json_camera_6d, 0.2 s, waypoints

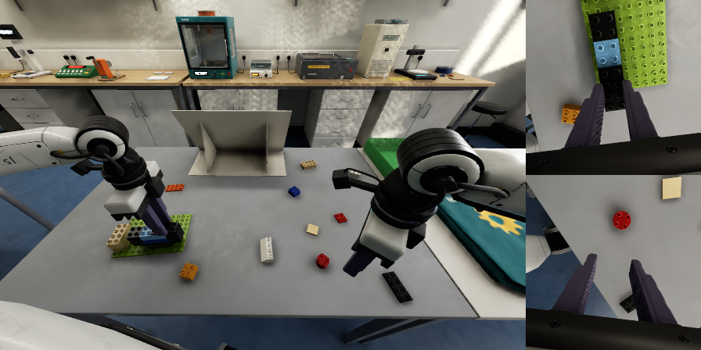R 196 178 373, 0 75 66, 61 -52 59, 45. L -263 133 462, 0 75 66, -9 -66 74, 25. Base. Head 16 41. Camera 496, 0 -75 -66
{"right": {"position": [0.196, 0.178, 0.373], "rotation": [-0.790, -0.406, 0.460, 0.614, -0.525, 0.590], "gripper": 0.045}, "left": {"position": [-0.263, 0.133, 0.462], "rotation": [-0.996, 0.057, -0.071, -0.091, -0.662, 0.744], "gripper": 0.025}, "base": [0.000, 0.000, 0.000], "head": [0.278, 0.720]}

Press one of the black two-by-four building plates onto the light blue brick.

{"right": {"position": [0.196, 0.178, 0.373], "rotation": [-0.790, -0.406, 0.460, 0.613, -0.525, 0.590], "gripper": 0.045}, "left": {"position": [-0.263, 0.135, 0.462], "rotation": [-0.996, 0.056, -0.072, -0.091, -0.658, 0.748], "gripper": 0.000}, "base": [0.000, 0.000, 0.000], "head": [0.277, 0.720]}
